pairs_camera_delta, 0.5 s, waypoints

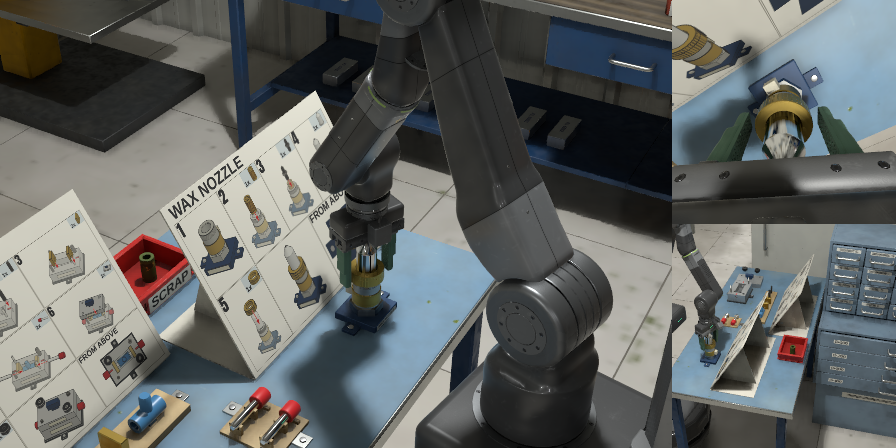R 49 74 1601, 1 81 58, 84 -32 44, 70. Base. Camera 1083, -1 -81 -58

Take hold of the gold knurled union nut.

position x=+0 y=+0 z=-1 rotation rx=-0.1 ry=-0.2 rz=+0.1 grip=-25
